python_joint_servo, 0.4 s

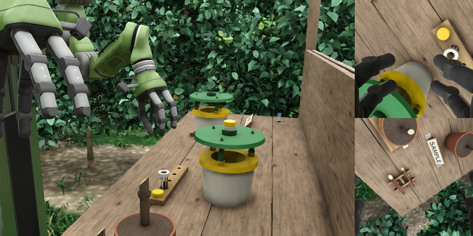R joints 60 -2 81 48 131 133 108, 343 -656 353, 19 -33 -93, 76 -55 35, 126, tips 18 -74 147, 18 74 147, -18 74 147, -18 -74 147. L joints -46 -15 58 72 34 -108 29, 430 -167 205, 31 -32 -90, -56 70 -44, 44, tips 19 30 147, 18 -30 147, -18 -30 146, -18 30 147. Torso joints 807. Base. Camera 540 -1032 453, -8 97 -25, 100 8 0
right.servo_j([1.051, -0.030, 1.419, 0.835, 2.285, 2.324, 1.893])
right.gripper.move(0.126)
right.move_thumb(0.018, -0.074, 0.147)
right.move_index(0.018, 0.074, 0.147)
right.move_middle(-0.018, 0.074, 0.147)
right.move_ring(-0.018, -0.074, 0.147)
left.servo_j([-0.806, -0.256, 1.015, 1.252, 0.597, -1.878, 0.514])
left.gripper.move(0.044)
left.move_thumb(0.019, 0.030, 0.147)
left.move_index(0.018, -0.030, 0.147)
left.move_middle(-0.018, -0.030, 0.146)
left.move_ring(-0.018, 0.030, 0.147)
torso.move(0.807)
base.move(0.000, 0.000, 0.000)

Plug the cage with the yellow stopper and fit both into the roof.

left.servo_j([-0.817, -0.190, 0.968, 1.229, 0.626, -1.927, 0.021])
left.move_thumb(0.019, 0.031, 0.147)
left.move_index(0.018, -0.030, 0.146)
left.move_middle(-0.018, -0.029, 0.146)
left.move_ring(-0.018, 0.029, 0.147)
